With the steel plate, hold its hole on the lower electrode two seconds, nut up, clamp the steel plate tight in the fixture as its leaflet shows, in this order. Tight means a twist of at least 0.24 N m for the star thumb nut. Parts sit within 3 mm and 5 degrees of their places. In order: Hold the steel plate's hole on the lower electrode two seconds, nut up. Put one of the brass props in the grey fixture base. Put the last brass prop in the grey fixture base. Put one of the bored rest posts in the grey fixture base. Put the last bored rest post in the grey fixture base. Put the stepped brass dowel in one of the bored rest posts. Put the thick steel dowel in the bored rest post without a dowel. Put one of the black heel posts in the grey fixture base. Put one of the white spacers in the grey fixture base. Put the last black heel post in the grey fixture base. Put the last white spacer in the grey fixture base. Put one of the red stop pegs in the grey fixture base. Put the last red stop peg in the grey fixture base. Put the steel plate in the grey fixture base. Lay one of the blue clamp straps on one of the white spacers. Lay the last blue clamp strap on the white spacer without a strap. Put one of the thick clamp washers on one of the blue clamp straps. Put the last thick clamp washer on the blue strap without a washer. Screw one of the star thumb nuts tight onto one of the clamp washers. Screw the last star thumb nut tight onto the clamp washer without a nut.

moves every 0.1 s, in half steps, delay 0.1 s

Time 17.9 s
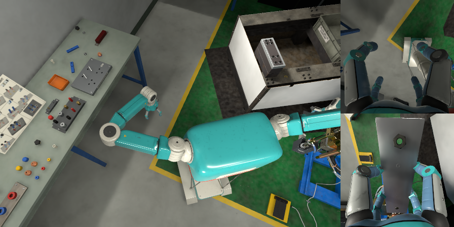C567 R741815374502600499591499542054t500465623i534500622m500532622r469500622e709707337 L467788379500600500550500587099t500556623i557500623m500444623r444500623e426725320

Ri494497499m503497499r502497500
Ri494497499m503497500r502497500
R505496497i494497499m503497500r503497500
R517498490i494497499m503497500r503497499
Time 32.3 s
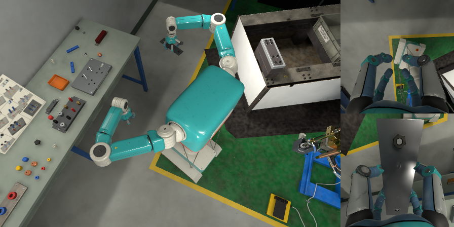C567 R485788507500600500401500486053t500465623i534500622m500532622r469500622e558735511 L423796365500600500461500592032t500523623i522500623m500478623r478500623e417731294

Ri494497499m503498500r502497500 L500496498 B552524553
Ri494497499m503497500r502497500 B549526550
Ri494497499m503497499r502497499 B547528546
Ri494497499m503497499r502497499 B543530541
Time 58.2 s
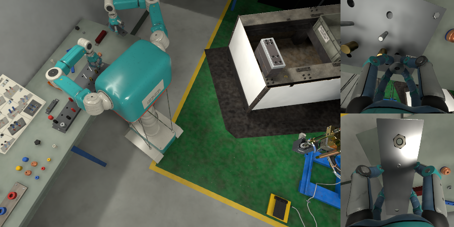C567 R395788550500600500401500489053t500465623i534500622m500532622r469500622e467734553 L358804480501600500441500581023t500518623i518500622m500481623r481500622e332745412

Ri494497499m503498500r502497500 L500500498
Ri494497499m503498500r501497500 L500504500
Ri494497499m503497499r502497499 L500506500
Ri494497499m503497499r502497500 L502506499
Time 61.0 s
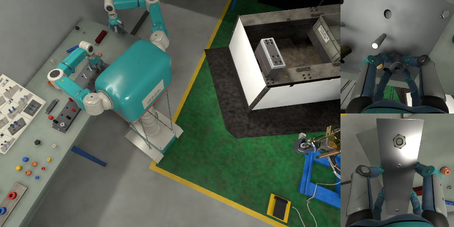C567 R395788550500600500401500489053t500465623i534500622m500532622r469500622e467734553 L358811480501600500441500581038t500525623i525500623m500474623r474500623e332748412

Ri494497499m503498500r502497500
Ri494497499m503498499r502497499 Lm500499500
Ri494497499m503498499r502497499
Ri494497499m503497499r502497499
Ri494497499m503498500r501497500 L502494500
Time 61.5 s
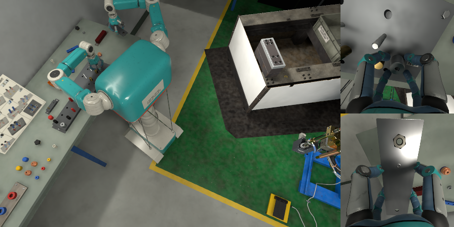C567 R395788550500600500401500489053t500465623i534500622m500532622r469500622e467734553 L357811480501600500441500581042t500528623i527500623m500473623r473500623e332748412

Ri494497499m503498500r501497500
Ri494497499m503498500r501497500 L502484499
Ri494497499m503497500r501497500 L500466498
Ri494497499m503497499r501497500 L495446485
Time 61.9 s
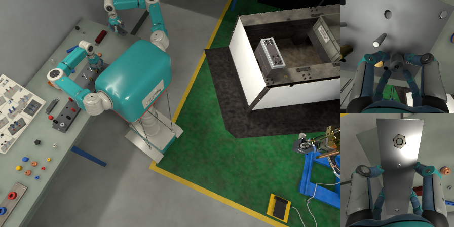C567 R395788550500600500401500489053t500465623i534500622m500532622r469500622e467734553 L357807480501600500441500581042t500528623i527500623m500473623r473500623e332746412

Ri494497499m503497499r501497500 L487434460500504502500
Ri494497499m503498499r501497500 L476440429500506502500
Ri494497499m503498500r502497500 L464464399500506500500
Ri494497499m503498500r502497500 L459484384498508500500
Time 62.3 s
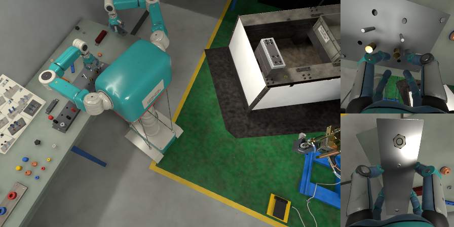C567 R395788550500600500401500489053t500465623i534500622m500532622r469500622e467734553 L352796465500600501444499583042t500528623i527500623m500472623r473500623e324740399

Ri494497499m503498500r502497500 L458494379498508500500
Ri494497499m503498500r501497500 L456496379500508500500
Ri494497499m503498500r501497500 L456498379500508500500
Ri494497499m503498500r502497500 L457498377498506500500
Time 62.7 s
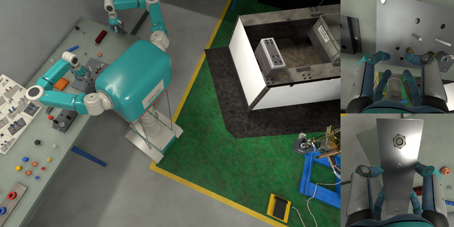C567 R395788550500600500401500489053t500465623i534500622m500532623r469500622e467734553 L341796435500600501449499586042t500528623i527500623m500472623r473500623e317738371

Ri494497499m503497499r502497499 L456498379498506500500
Ri494497499m503497499r502497499 L456496379500508500500
Ri494497499m503497499r501497499 L458496379500508500500
Ri494497499m503498500r501497500 L458496379500506500500
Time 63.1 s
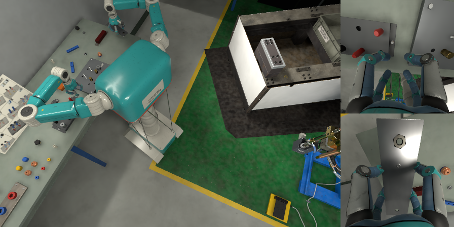C567 R395788550500600500401500489053t500465623i534500622m500531622r469500622e467734553 L332796412500600500454499589042t500528623i527500623m500472623r473500623e321733341

Ri494497499m503498500r501497500 L456496379498506500500
Ri494497499m503498500r501497500 L455496378498508500500
Ri494497499m503498500r502497500 L456496379500508500500
Ri494497499m503498500r502497500 L457500383500508502500
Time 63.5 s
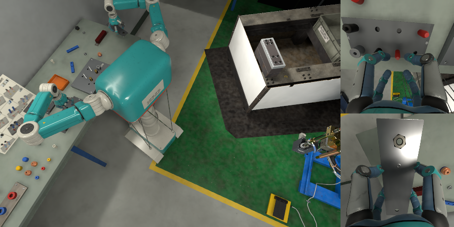C567 R395788550500600500401500489053t500465623i534500622m500532622r469500622e467734553 L321796381500600500459500591042t500528623i527500623m500472623r473500623e336723317

Ri494497499m503498500r502497500 L459508388500508502500
Ri494497499m503497499r501497500 L468522410500506500500
Ri494497499m503497499r501497500 L479536440500504500500
Ri494497499m503497499r501497500 L489532469
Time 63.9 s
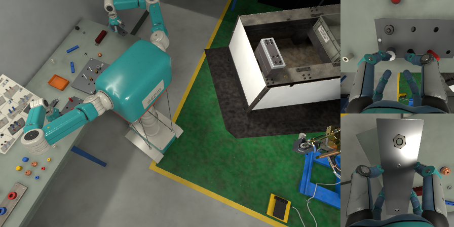C567 R395788550500600500401500489053t500465623i534500622m500531622r469500622e467734553 L315802364500600500463500593042t500528623i527500623m500472623r473500623e347717308

Ri494497499m503498500r502497500 L494514488
Ri494497499m503498500r502497500
Ri494497499m503498500r502497499
Ri494497499m503498500r502497499
Ri494497499m503498500r502497500 L502504499t500499500i497500499m500503499r502500500
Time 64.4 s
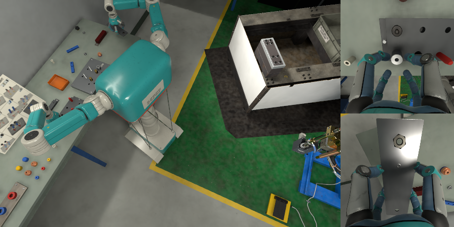C567 R395788550500600500401500489053t500465623i534500622m500532623r469500622e467734553 L315803364500600500463500593042t500528623i527500623m500473623r473500623e347717308

Ri494497499m503498500r501497500 L502516499t500494498i490500497m500510497r509500497
Ri494497499m503497499r501497500 L502526499t500498499i497500499m500504499r503500499
Ri494497499m503497499r501497499 L500528498t500494498i491500497m500509497r509500497
Ri494497499m503497499r501497499 L502522499t500502502i504500502m500496502r496500502
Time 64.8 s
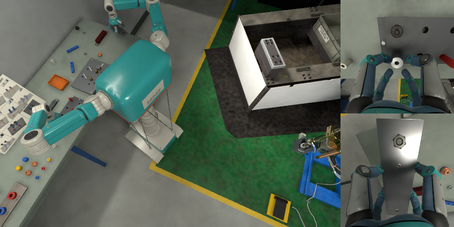C567 R395788550500600500401500489053t500465623i534500622m500531622r469500622e467734553 L315809364500600500463500593029t500523621i520500621m500480621r479500621e345719309

Ri494497499m503498500r502497500 L502512499t500502502m500495502
Ri494497499m503498500r502497500 Lt500499502i504500502m500496502r496500502
Ri494497499m503498500r502497500 L500502498t500496500
Ri494497499m503498500r501497500 Lt500494500
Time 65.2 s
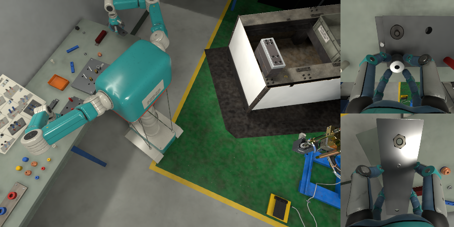C567 R395788550500600500401500489053t500465623i534500622m500532622r469500622e467734553 L315811363500600500463500593033t500522623i524500623m500475623r475500623e344720309

Ri494497499m503498500r501497500 Lt500498499i498500499m500502499r502500499
Ri494497499m503498500r501497500 Lt500495498i491500497m500509497r509500497
Ri494497499m503497499r502497500 Lt500491495i484500494m500516494r516500494
Ri494497499m503497499r502497500 Lt500487494i482500492m500519492r518500492
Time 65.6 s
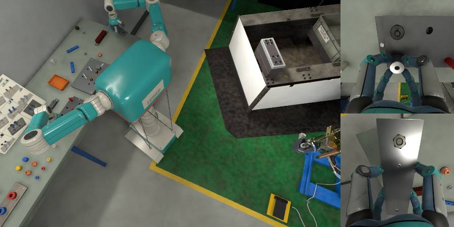C567 R395788550500600500401500489053t500465623i534500622m500532623r469500622e467734553 L315811363500600500463500593025t500519622i519500621m500480622r481500621e344720309

Ri494497499m503497499r502497499
Ri494497499m503498500r502497500 L500484500t500489495m500515493
Ri494497499m503498500r501497500 L500466500
Ri494497499m503498500r501497500 L506444510500502500500
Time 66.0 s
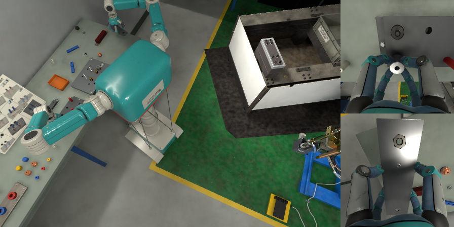C567 R395788550500600500401500489053t500465623i534500622m500532622r469500622e467734553 L315807364500600500463500593024t500518622i519500621m500481622r481500621e345719309

Ri494497499m503498499r502497499 L512428529500506500500
Ri494497499m503498499r502497499 L521432558500508500500
Ri494497499m503498500r502497500 L533454588500508500500
Ri494497499m503498500r501497500 L538476608500510500500e434534554
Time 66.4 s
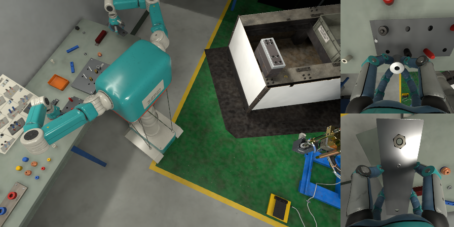C567 R395788550500600500401500489053t500465623i534500622m500532622r469500622e467734553 L319796376500600500468500595024t500518622i519500621m500481622r481500621e342720312

Ri494497499m503498500r501497500 L541490614500510500500e423540576
Ri494497499m503497500r501497500 L541494614500510500500
Ri494497499m503497500r501497500 L541496614500510500500
Ri494497499m503498500r501497500 L541496614500510500500
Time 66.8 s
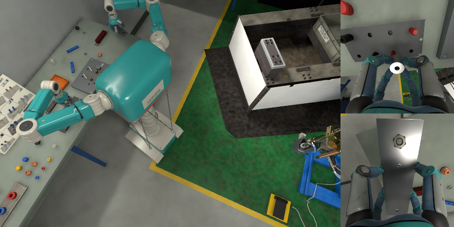C567 R395788550500600500401500489053t500465623i534500622m500532623r469500622e467734553 L329795405500600499476500597024t500518622i519500621m500481622r481500621e326729331

Ri494497499m503498499r502497499 L543496615500510500500
Ri494497499m503498499r502497499 L541496614502510500500
Ri494497499m503498499r502497499 L541496614502510500500
Ri494497499m503498500r501497500 L540502608500508500500
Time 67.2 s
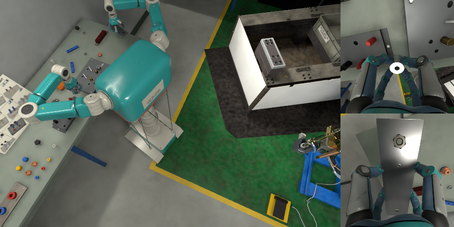C567 R395788550500600500401500489053t500465623i534500622m500532622r469500622e467734553 L337795428500600500483500599024t500518622i519500621m500481622r481500621e317737359

Ri494497499m503498500r501497500 L540514602500508500500e499522617
Ri494497499m503498500r501497500 L531528579502508500500e506518590
Ri494497499m503497500r501497500 L520538548502506500500e506522553
Ri494497499m503497500r501497500 L510534521e503526521
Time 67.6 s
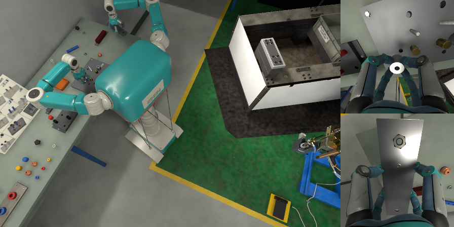C567 R395788550500600500401500489053t500465623i534500622m500532622r469500622e467735553 L343803446500600499489501599024t500518622i519500621m500481622r481500621e318742379

Ri494497499m503498500r501497500 L503514505
Ri494497499m503498499r501497500
Ri494497499m503498499r502497500
Ri494497499m503498499r502497500 L502496499
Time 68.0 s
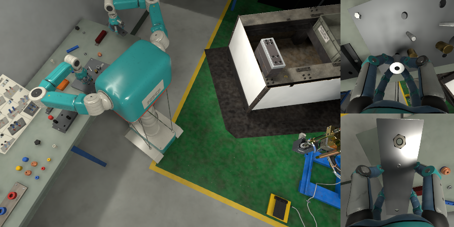C567 R395788550500600500401500489053t500465623i534500622m500532622r469500622e467734553 L343804446500600500488500599024t500518622i519500621m500481622r481500621e318744379

Ri494497499m503498500r502497500
Ri494497499m503498500r501497500
Ri494497499m503498500r501497500
Ri494497499m503498500r502497500
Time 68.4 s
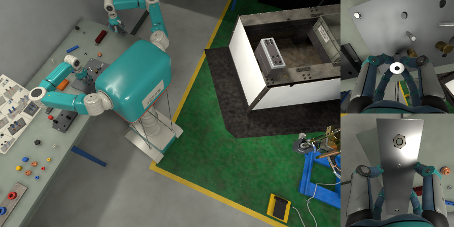C567 R395788550500600500401500489053t500465623i534500622m500532622r469500622e467734553 L343804446500600500488500599024t500518622i519500621m500481622r481500621e318744379

Ri494497499m503498499r502497499
Ri494497499m503497499r502497499
Ri494497499m503497499r502497499
Ri494497499m503498500r501497500 L502498499
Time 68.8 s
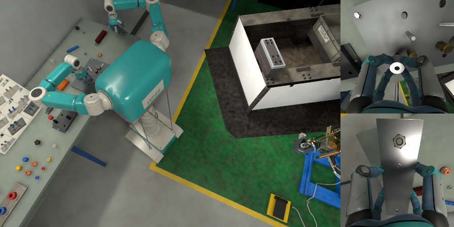C567 R395788550500600500401500489053t500465623i534500622m500532622r469500622e467734553 L343804446500600500488500599024t500518622i519500621m500481622r481500621e318744379

Ri494497499m503498500r501497500 L502502499
Ri494497499m503498500r501497500 L500506498
Ri494497499m503498500r501497500 L500506500
Ri494497499m503498500r501497500 L500506500
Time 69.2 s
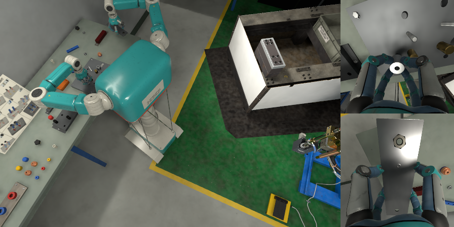C567 R395788550500600500401500489053t500465623i534500622m500532622r469500622e467734553 L343806446500600500488500599024t500518622i519500621m500481622r481500621e318745379

Ri494497499m503498500r501497500 L502506499t500490495i486501493m500516492r514501493
Ri494497499m503498500r502497500 L502508499
Ri494497499m503498500r502497500 L502508499
Ri494497499m503497500r502497500 L500506498
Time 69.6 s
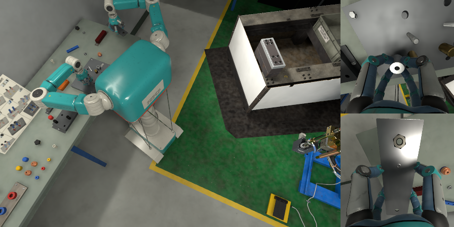C567 R395788550500600500401500489054t500465623i534500622m500532623r469500622e467734553 L343809446500600500488500599024t500518622i519500621m500481622r481500621e318746380

Ri494497499m503497499r501497499 L500506498
Ri494497499m503497499r501497499 L502506499
Ri494497499m503498499r501497499 L502506499i486501494r514501494
Ri494497499m503498500r502497500 L502506499
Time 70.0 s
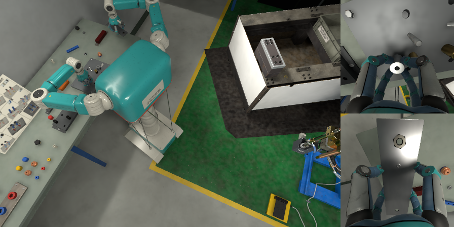C567 R395788550500600500401500489053t500465623i534500622m500532622r469500622e467734553 L343811446500600500488500599024t500518622i519500621m500481621r481500621e318747380

Ri494497499m503498500r501497500 L502504499i486501493r514501493
Ri494497499m503498500r501497500 L500496498i486501493r514501493
Ri494497499m503498500r501497500 Li486501493r514501493
Ri494497499m503498500r501497500 Li486501493r514501493
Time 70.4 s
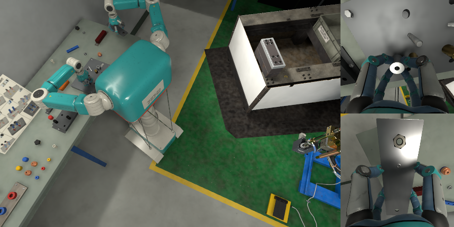C567 R395788550500600500401500489053t500465623i534500622m500532623r469500622e467734553 L343811446500600500488500599024t500518622i519500621m500481621r481500621e318747379

Ri494497499m503498499r501497500 L502496499i486501493r514501493
Ri494497499m503497499r502497500 Li486501493r514501493
Ri494497499m503498499r502497500 Li486501493r514501493
Ri494497499m503498500r502497500 Lt500495498i493501497m500508497r507501497
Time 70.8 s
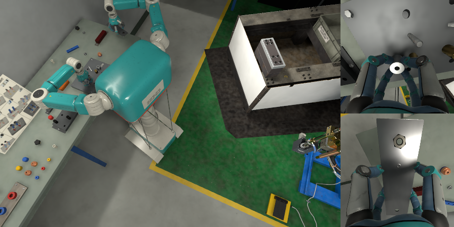C567 R395788550500600500401500489053t500465623i534500622m500532622r469500622e467734553 L343811446500600500488500599024t500518622i519500621m500481621r481500621e318747380

Ri494497499m503498500r502497500 Lt500501500i499500500m500501500r501500500
Ri494497499m503498500r501497500 Lt500501500i501500500m500499500r499500500
Ri494497499m503498500r501497500 Lt500503500i502500500m500497500r497500500
Ri494497499m503498500r501497500 Lt500503500i503500500m500497500r496500500
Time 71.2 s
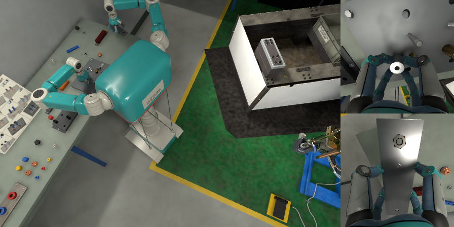C567 R395788550500600500401500489053t500465623i534500622m500532622r469500622e467734553 L343811446500600500488500599029t500521622i521500622m500478622r479500621e318747380

Ri494497499m503498500r502497500 Lt500503500i504500500m500496500
Ri494497499m503497499r502497499 Lt500503500m500498500r498500500
Ri494497499m503497499r502497499 Lt500504501i503500501m500497501r497500501
Ri494497499m503497499r502497499 Lt500504501i503500501m500497501r497500501
Ri494497499m503498500r501497500 Li503500501r497500501
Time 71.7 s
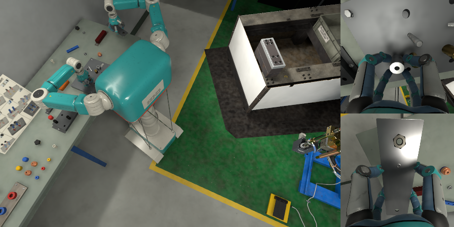C567 R395788550500600500401500489053t500465623i534500622m500532622r469500622e467734553 L343811446500600500488500599039t500527623i526500623m500474623r474500622e318747380

Ri494497499m503498500r501497500 Lt500502500
Ri494497499m503498500r501497500 Lr498500501
Ri494497499m503498500r501497500 L500494498m500499500
Ri494497499m503498500r501497500
Ri494497499m503498500r501497500 L502482499
Ri494497499m503498500r502497500 L502464499
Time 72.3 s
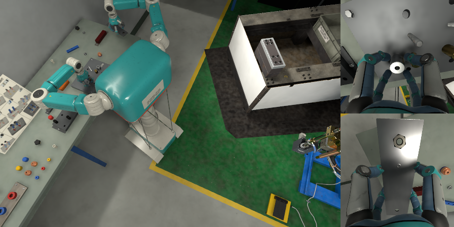C567 R395788550500600500401500489053t500465623i534500622m500532623r469500622e467734553 L343809446500600500488500599041t500528623i527500623m500473623r473500623e318747379

Ri494497499m503497500r502497500 L486450489t500492500i493500500m500508500r508500500
Ri494497499m503497499r502497499 L462444470500496500500t500489500i489500500m500511500r512500500
Ri494497499m503497499r502497499 L436454450500492500500t500493500i493500500m500507500r507500500
Ri494497499m503498499r501497499 L413472432500490500500t500496498i493500497m500507497r508500497
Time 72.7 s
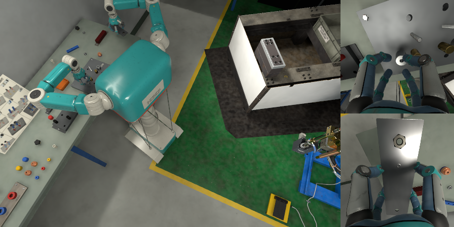C567 R395788550500600500401500489053t500465623i534500622m500532622r469500622e467734553 L337800442500600500486500599026t500520623i520500623m500480623r480500624e317740371

Ri494497499m503498500r501497500 L403490424500488500500t500497500i497500500m500503500r504500500
Ri494497499m503498500r501497500 L399496421500488498500t500497499i496500499m500504499r505500498
Ri494497499m503498500r501497500 L399496423500490500500t500493497i490500496m500510496r510500495
Ri494497499m503498499r501497500 L399498421500490500500t500499501i499500501m500501501r500500501
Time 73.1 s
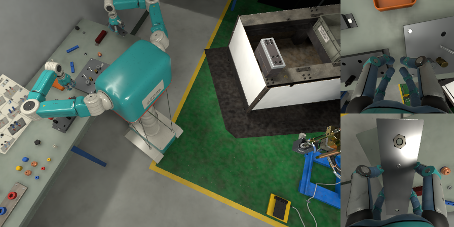C567 R395788550500600500401500489053t500465623i534500622m500532622r469500622e467734553 L313798423500600500477500597015t500515621i514500621m500486621r487500621e318737351

Ri494497499m503498499r501497500 L399498423500490500500t500499500i498500499m500503499r503500499
Ri494497499m503498500r502497500 L397496422500488502500t500495498i493500497m500507497r508500497
Ri494497499m503498500r502497500 L403504424500488502500t500501501i503500502m500497502r497500502
Ri494497499m503498500r502497500 L408516427500490500500i504500503e507500481
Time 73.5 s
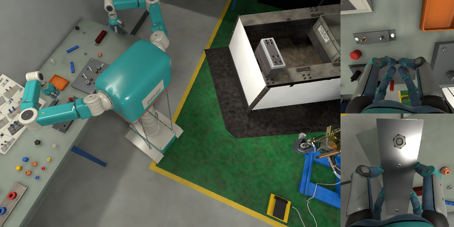C567 R395788550500600500401500489053t500465623i534500622m500532622r469500622e467734553 L290799406500600500469500595007t500511621i509500620m500491620r492500620e321736341

Ri494497499m503497500r501497500 L427528442500492500500m500494503
Ri494497499m503497500r501497500 L455540465500494502500t500502501
Ri494497499m503498500r501497500 L479536483500496502500
Ri494497499m503498499r502497500 L493514494
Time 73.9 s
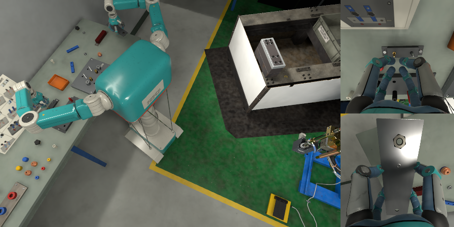C567 R395788550500600500401500489053t500465623i534500622m500532623r469500622e467734553 L279807397501600500464500593017t500515623i515500623m500485623r485500623e321739340

Ri494497499m503498499r502497499
Ri494497499m503498499r502497499
Ri494497499m503498500r501497500 L502496499
Ri494497499m503498500r501497500 L505504497t500497499i496500499m500503499r504500499
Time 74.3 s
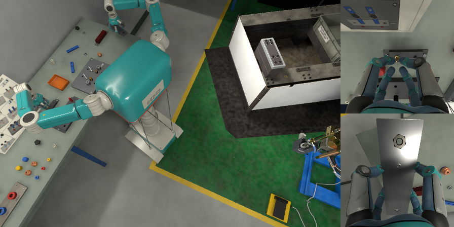C567 R395788550500600500401500489053t500465623i534500622m500532622r469500622e467734553 L279807397500600500464500593017t500515623i515500623m500485623r485500623e321739340

Ri494497499m503498500r501497500 L510518494t500494497i491500496m500509496r509500496
Ri494497499m503498500r502497500 L512526494t500498499i497500499m500503499r503500499
Ri494497499m503498500r502497500 L507526497t500501501i502500501m500499501r498500501
Ri494497499m503497500r502497500 L502522499
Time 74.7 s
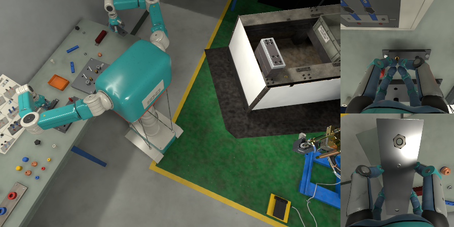C567 R395788550500600500401500489054t500465623i534500622m500532623r469500622e467734553 L280813396500600500464500593010t500512622i511500622m500489622r489500622e321741340

Ri494497499m503497499r501497499 L500512500
Ri494497499m503497499r501497499 L502506499t500496501i496500501m500504501r504500501
Ri494497499m503498499r501497499 L502502499t500495500
Ri494497499m503498500r501497500 Lt500494500i495500500m500505500r506500500
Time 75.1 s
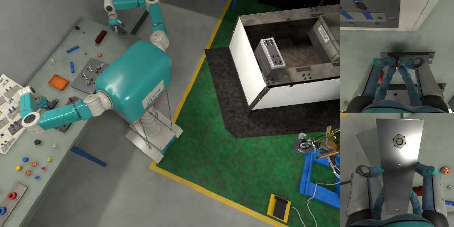C567 R395788550500600500401500489053t500465623i534500622m500531622r469500622e467734553 L280815396500600500464500593008t500511624i511500624m500489624r489500624e321743340

Ri494497499m503498500r501497500 Lt500494499i494500499m500506499r507500499
Ri494497499m503498500r501497500 Lt500495499i494500499m500506499r507500499
Ri494497499m503498500r502497500 Lt500497498i495500497m500505497r505500497
Ri494497499m503498500r502497500 Lt500493495i488500492m500512492r512500492
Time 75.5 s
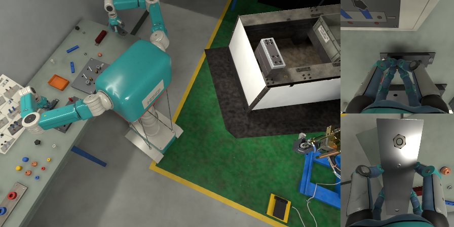C567 R395788550500600500401500489053t500465623i534500622m500532622r469500622e467734553 L280815396500600500464500593002t500508624i508500624m500492624r492500625e321743340

Ri494497499m503498500r502497500 Lt500488492i481500487m500518487r519500487
Ri494497499m503497499r501497500 Lt500487491i480500486m500519487r520500486
Ri494497499m503497499r501497500 L502484499t500487492i481500487
Ri494497499m503497499r501497500 L502462499m500518488r519500487
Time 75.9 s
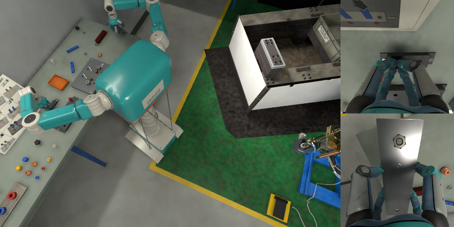C567 R395788550500600500401500489053t500465623i534500622m500532622r469500622e467734553 L280814396500600500464500593000t500507622i507500623m500493622r493500623e321742340

Ri494497499m503498500r501497500 L514440511i481500488
Ri494497499m503498500r502497500 L533426534
Ri494497499m503498500r502497500 L554428558
Ri494497499m503498500r502497500 L574442577
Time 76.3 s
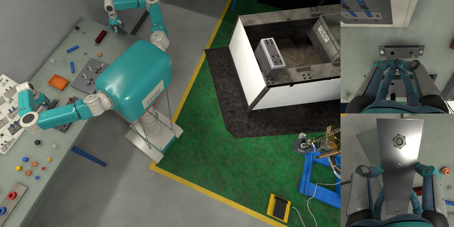C567 R395788550500600500401500489053t500465623i534500622m500532622r469500622e467734553 L285802402500600500464500593000t500507622i507500623m500493622r493500623e321737341

Ri494497499m503498500r502497500 L586460590
Ri494497499m503498499r501497499e500500498 L589472593e484494560
Ri494497499m503497499r501497499 L591480593
Ri494497499m503497499r501497499 L591486595
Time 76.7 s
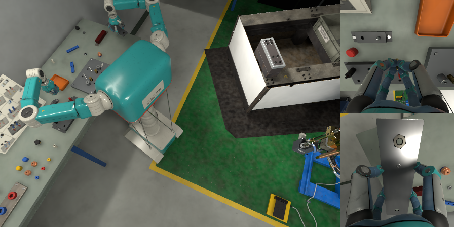C567 R395788550500600500401500489053t500465623i534500622m500532622r469500622e467734553 L306795424500600500464500593000t500507622i507500623m500493622r493500623e318736353

Ri494497499m503498500r501497500 L591492595
Ri494497499m503498500r501497500 L591494593
Ri494497499m503498500r501497500 L591496593
Ri494497499m503498500r502497500 L591496595
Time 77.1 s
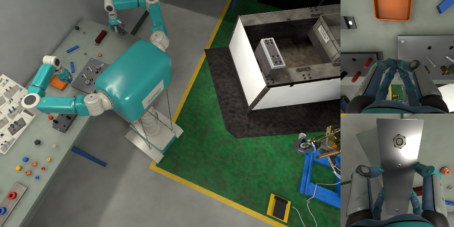C567 R395788550500600500401500489053t500465623i534500622m500532622r469500622e467734553 L324794443500600500464500593000t500507622i507500623m500493622r493500623e317738374

Ri494497499m503498500r502497500 L591496595
Ri494497499m503498500r502497500 L591496593500498500500
Ri494497499m503497499r501497500 L589500593
Ri494497499m503497499r501497500 L588506590
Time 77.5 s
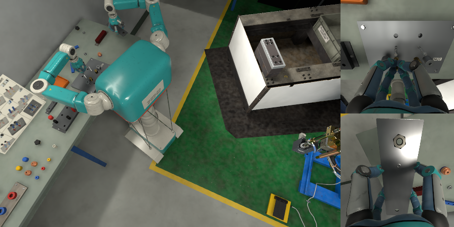C567 R395788550500600500401500489054t500465623i534500622m500532623r469500622e467734553 L343794464500600500463500593000t500507622i507500623m500493622r494500623e324740399

Ri494497499m503497500r501497500 L573516575
Ri494497499m503498500r502497500 L550526549
Ri494497499m503498500r502497500 L527526525
Ri494497499m503498499r502497499 L510514509
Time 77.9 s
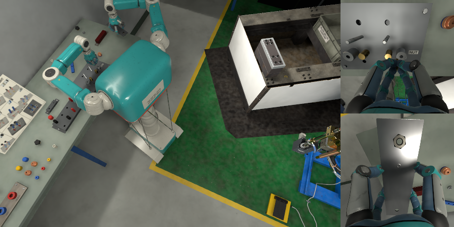C567 R395788550500600500401500489053t500465623i534500622m500532623r469500622e467734553 L357799479500600500463500593000t500507622i507500623m500493622r494500623e332743412

Ri494497499m503498499r502497499
Ri494497499m503498499r501497499
Ri494497499m503498500r501497500
Ri494497499m503498500r501497500
